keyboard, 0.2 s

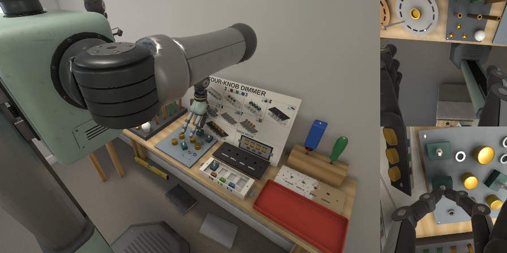R 14 587 759, -5 100 -6, -64 -7 -76, 2, tips 0 -11 145, 23 99 132, 0 8 147, -23 101 130. L -387 305 915, 0 100 0, 77 0 -64, 126, tips 0 76 145, 23 -74 147, 0 -74 147, -23 -74 147. Base. Camera 654, -4 61 79, 100 6 0

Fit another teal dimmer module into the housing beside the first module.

R> d4 r29 s16 x2 thumb 0 2 -1 index 0 -6 5 middle 0 -5 -2 ring 0 -3 3
